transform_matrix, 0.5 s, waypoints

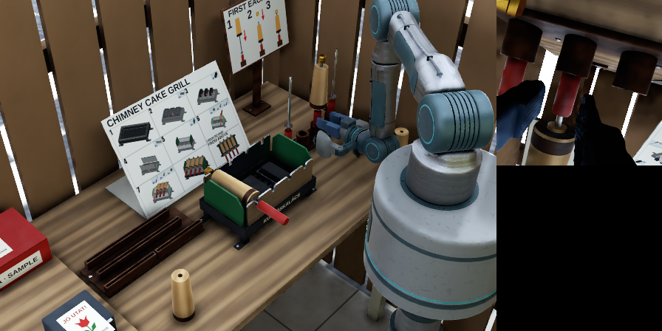R 422 -420 82, 85 -48 -22, 50 87 0, 36. Base. Camera -3 1202 1325, 29 -70 -65, -92 -38 0
matrix: -0.190 0.497 0.846 0.422 0.114 0.868 -0.484 -0.420 -0.975 0.004 -0.222 0.082; gripper: 0.036
base: 0.000 0.000 0.000

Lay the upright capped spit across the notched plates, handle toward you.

matrix: -0.199 0.497 0.845 0.460 0.111 0.868 -0.484 -0.445 -0.974 -0.003 -0.228 0.072
